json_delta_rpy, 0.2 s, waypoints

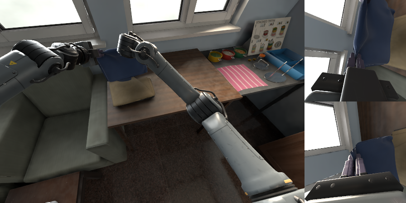R 814 -121 1076, 83 -29 -47, -50 -1 -87, 11. L 809 70 1077, 79 -42 -45, -50 -1 -87, 7. Base. Head -18 54. Camera 229 -23 1382, 56 -18 -81, -31 -95 0

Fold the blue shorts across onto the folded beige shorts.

{"right": {"position": {"x": 19.4, "y": -4.3, "z": -0.5}, "rotation": {"roll": 0.2, "pitch": -2.7, "yaw": 0.0}, "grip": 0.07}, "left": {"position": {"x": 19.4, "y": -4.3, "z": -0.4}, "rotation": {"roll": 0.2, "pitch": -2.7, "yaw": 0.0}, "grip": 0.05}, "base": {"forward": 0.0, "left": -0.1, "turn_left": 0.0}}
